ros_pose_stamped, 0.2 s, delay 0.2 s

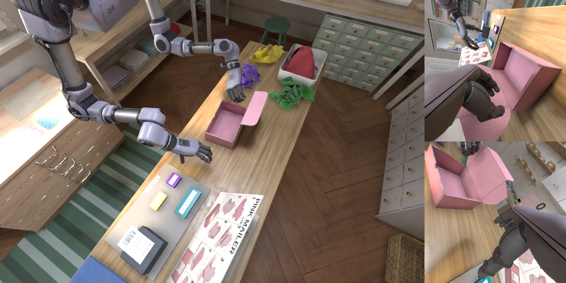R 446 -305 944, 26 -12 -96, 82 54 16, 96, tips 15 -11 123, 26 103 125, 5 106 126, -16 106 121, -39 99 105. L 525 83 937, 61 -8 -78, 11 99 -2, 30, tips 15 -24 124, 23 -70 125, 5 -69 125, -13 -70 122, -33 -70 110. Base. Camera 643 -594 1669, -19 46 -87, 94 35 -2
right_pose: {position: {x: 0.4462, y: -0.3049, z: 0.9443}, orientation: {x: 0.478, y: 0.866, z: 0.010, w: 0.146}}
right_gripper: {position: 0.0960}
right_thumb: {thumb_x: 0.0147, thumb_y: -0.0109, thumb_z: 0.1231}
right_index: {index_x: 0.0257, index_y: 0.1032, index_z: 0.1252}
right_middle: {middle_x: 0.0050, middle_y: 0.1057, middle_z: 0.1256}
right_ring: {ring_x: -0.0161, ring_y: 0.1057, ring_z: 0.1214}
right_little: {little_x: -0.0391, little_y: 0.0994, little_z: 0.1046}
left_pose: {position: {x: 0.5247, y: 0.0826, z: 0.9368}, orientation: {x: 0.049, y: 0.943, z: -0.026, w: 0.327}}
left_gripper: {position: 0.0302}
left_thumb: {thumb_x: 0.0151, thumb_y: -0.0243, thumb_z: 0.1243}
left_index: {index_x: 0.0225, index_y: -0.0696, index_z: 0.1252}
left_middle: {middle_x: 0.0050, middle_y: -0.0692, middle_z: 0.1255}
left_ring: {ring_x: -0.0128, ring_y: -0.0697, ring_z: 0.1217}
left_little: {little_x: -0.0329, little_y: -0.0702, little_z: 0.1095}
base: {forward: 0.0000, left: 0.0000, turn_left: 0.000}

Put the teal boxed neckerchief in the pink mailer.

right_pose: {position: {x: 0.4572, y: -0.3952, z: 0.9314}, orientation: {x: 0.667, y: 0.742, z: 0.004, w: 0.065}}
right_thumb: {thumb_x: 0.0147, thumb_y: -0.0125, thumb_z: 0.1236}
right_index: {index_x: 0.0264, index_y: 0.1058, index_z: 0.1248}
right_middle: {middle_x: 0.0050, middle_y: 0.1066, middle_z: 0.1255}
right_ring: {ring_x: -0.0162, ring_y: 0.1067, ring_z: 0.1213}
right_little: {little_x: -0.0394, little_y: 0.1020, little_z: 0.1033}
left_pose: {position: {x: 0.5253, y: 0.0826, z: 0.9369}, orientation: {x: 0.049, y: 0.943, z: -0.025, w: 0.327}}
left_gripper: {position: 0.0306}
left_thumb: {thumb_x: 0.0152, thumb_y: -0.0244, thumb_z: 0.1243}
left_index: {index_x: 0.0225, index_y: -0.0700, index_z: 0.1254}
left_middle: {middle_x: 0.0050, middle_y: -0.0697, middle_z: 0.1254}
left_ring: {ring_x: -0.0130, ring_y: -0.0691, ring_z: 0.1218}
left_little: {little_x: -0.0328, little_y: -0.0698, little_z: 0.1095}
base: {forward: 0.0001, left: 0.0001, turn_left: 0.000}
